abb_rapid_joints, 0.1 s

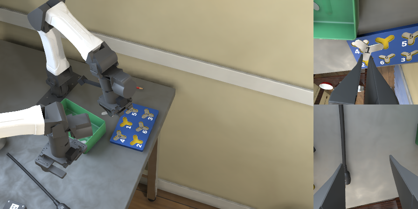R joints 50 30 69 82 90 49, 273 3 928, -1 -3 -100, -1 100 -3, 75. L joints 10 -5 113 58 90 -3, 321 256 918, 23 -4 -97, 22 98 2, 11. Camera 937 -555 2262, -30 54 -79, 86 51 3
T_ROB_R: MoveAbsJ [49.9,30.3,69.2,82.1,90.4,49.4], vmax, fine, tool0;
T_ROB_R: g_MoveTo 75.0;
T_ROB_L: MoveAbsJ [10.2,-4.7,113.4,57.6,90.4,-2.6], vmax, fine, tool0;
T_ROB_L: g_MoveTo 10.9;

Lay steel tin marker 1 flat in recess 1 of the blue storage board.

T_ROB_L: MoveAbsJ [5.8,-1.9,112.6,55.0,91.0,0.6], vmax, fine, tool0;
T_ROB_L: g_MoveTo 0.9;
